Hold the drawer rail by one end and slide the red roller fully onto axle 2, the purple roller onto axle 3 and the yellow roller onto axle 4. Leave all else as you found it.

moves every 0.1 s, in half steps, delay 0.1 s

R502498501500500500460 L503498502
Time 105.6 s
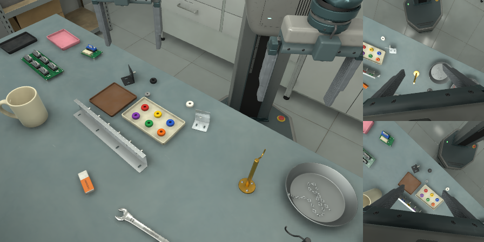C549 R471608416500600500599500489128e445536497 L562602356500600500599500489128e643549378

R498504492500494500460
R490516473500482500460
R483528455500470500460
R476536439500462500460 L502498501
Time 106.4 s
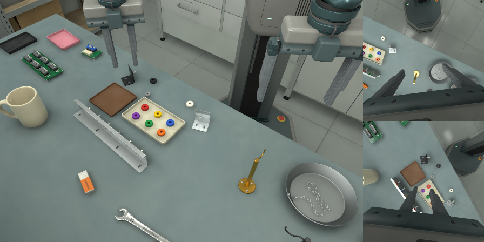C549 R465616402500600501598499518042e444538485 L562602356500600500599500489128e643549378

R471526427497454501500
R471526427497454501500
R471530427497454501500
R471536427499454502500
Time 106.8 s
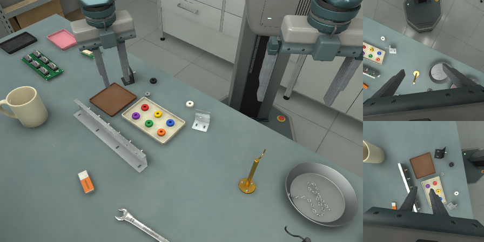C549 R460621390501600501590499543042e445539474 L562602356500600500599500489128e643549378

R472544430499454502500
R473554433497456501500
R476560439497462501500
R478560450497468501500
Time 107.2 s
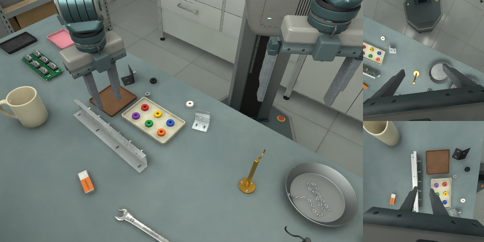C549 R455629378500600501576499564042e447541462 L562602356500600500599500489128e643549378

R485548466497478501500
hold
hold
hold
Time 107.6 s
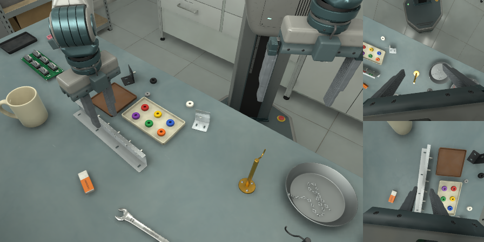C549 R452636372500600500568499573042e447546455 L562602356500600500599500489128e643549378

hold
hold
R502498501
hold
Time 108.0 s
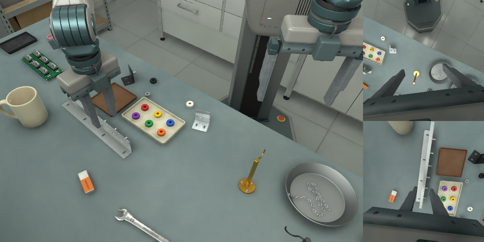C549 R453636373500600500568500573042e447546455 L562602356500600500599500489128e643549378

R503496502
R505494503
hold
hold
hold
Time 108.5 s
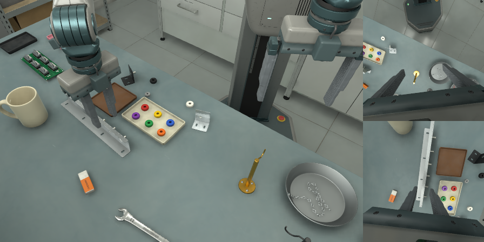C549 R453636373500600500568500573042e447545455 L562602356500600500599500489128e643549378

R500498504
R486500515498498499500
R469502533495498497500
R447504550492498493500
R436510562492500490500
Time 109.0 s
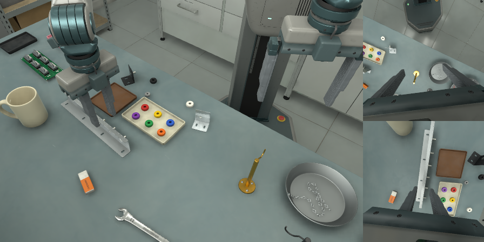C549 R451636374501600499568500574042e446547458 L562602356500600500599500489128e643549378

R441524556493500491500
R457540544494500494500
R479548524
R494544510
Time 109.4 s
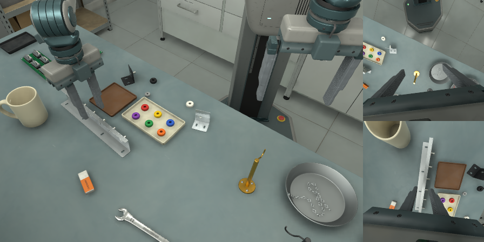C549 R441640383506600495567500574042e439555470 L562602356500600500599500489128e643549378

R501528503
hold
R502502504
R502498504500500500500
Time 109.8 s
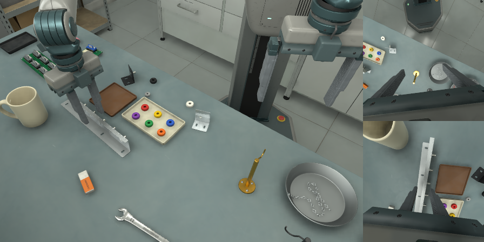C549 R440646384506600494567500574042e438558471 L562602356500600500599500489128e643549378

hold
hold
R502498501500500500460
R502498501500500500460
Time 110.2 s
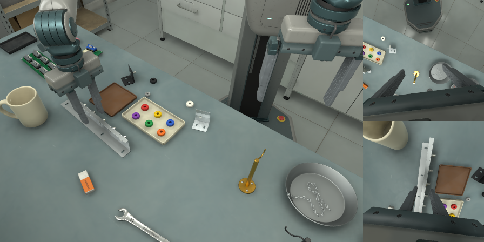C549 R440646384506600494567500574042e438558471 L562602356500600500599500489128e643549378

R502498501500500500473
hold
R503488502
R506472501500498500500
R513446498500496500500
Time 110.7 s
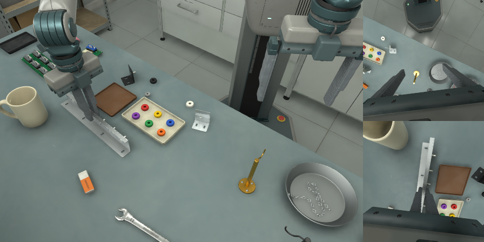C549 R440646384507600494567500574011e438558471 L562602356500600500599500489128e643549378

R521418496500492500500
R541406489499484502500
R567412481499474502500
R590434474500464500500
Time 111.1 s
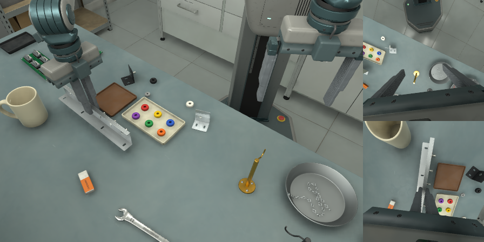C549 R444635383507600495563500578011e440552471 L562602356500600500599500489128e643549378

R602460470500460500500
R607480468500456500500
R610492468500456500500
R610494468498456499500
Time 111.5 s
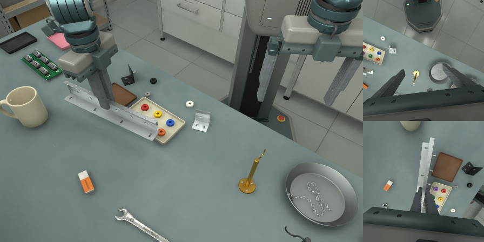C549 R460629378507600496544500590011e444546462 L562602356500600500599500489128e643549378

R610494468498456499500
R610494468498456499500
R610494468500456500500
R610496468501456498500
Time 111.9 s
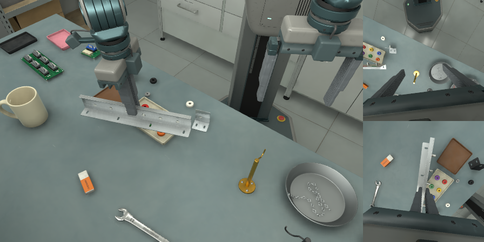C549 R475629373508600498523500597011e449543455 L562602356500600500599500489128e643549378

R610496468501456498500
R609496469500456500500
R609498469498456499500
R606512470498458499500
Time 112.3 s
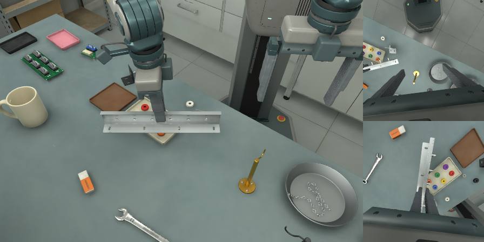C549 R492629367508600501498499600011e456539443 L562602356500600500599500489128e643549378

R598540472498460499500
R579562477500468500500
R553576485500478500500
R530572492500488500500
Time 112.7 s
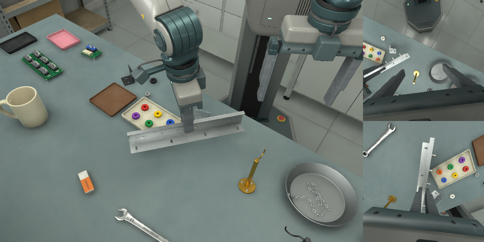C549 R508634362508600502475500597011e464539432 L562602356500600500599500489128e643549378

R515558498
R509536501
hold
hold
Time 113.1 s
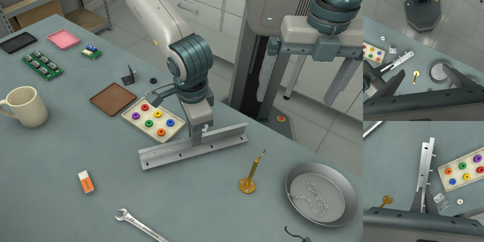C549 R512645361508600503470500595011e466544426 L562602356500600500599500489128e643549378

hold
hold
R501498503500500500522 L503498502500500500460
L502498504500500500460
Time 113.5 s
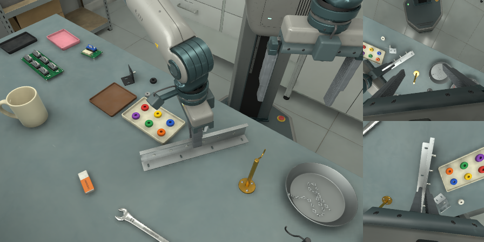C549 R512646361508600503470500595016e466544426 L562602356500600500599500489126e643549378

L502498504500500500460
L501498503500500500460
L502498501500500500460
L502498501500500500486
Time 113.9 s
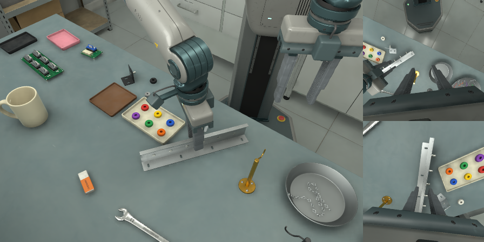C549 R512646361508600503470500595033e466544426 L562602356500600500599500489046e643549378

R503496502 L502502504499502502500
R502480501 L498514508498510508500
R500460500 L491530511495520513500
R497438501 L487544513492528518500
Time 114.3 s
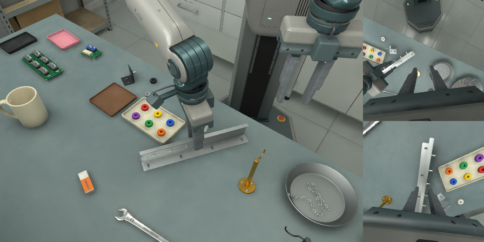C549 R512645361508600503470500595033e466544426 L561604356499600500599501486042e644550378

R493428503500498500500 L483552518489534522500
R482432515500494500500 L480554518487538525500
R471444529500488500500 L479554520487540525500
R459470545501482498500 L479550520486540524500
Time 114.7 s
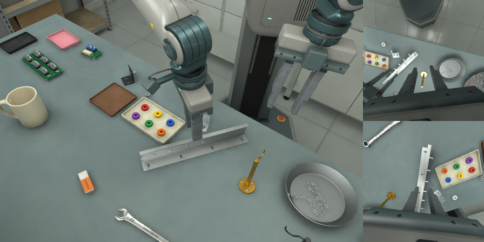C549 R510635362508600503468500595033e465540429 L558612359486599495594511467042e650556375

R450492557501476498500 L481546521484538523500
R445508565503474499500 L481542521483538525500e547548488
R444512567503472499500 L482540522481538524500
R444510567503474499500 L483536520480538523500
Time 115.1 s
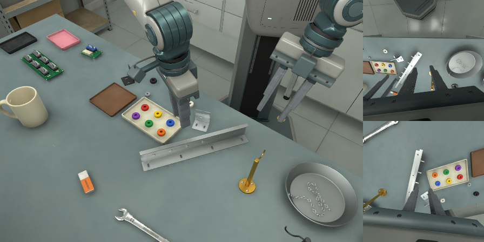C549 R502633370509600504456500590033e458541438 L555620362472595491582519446042e657565373

R444508567503474499500 L485534521478538522500
R442504566503474499500 L485532521478536522500
R444504567503472499500 L485530521476536521500
R444508567501472498500 L487530522473534521500
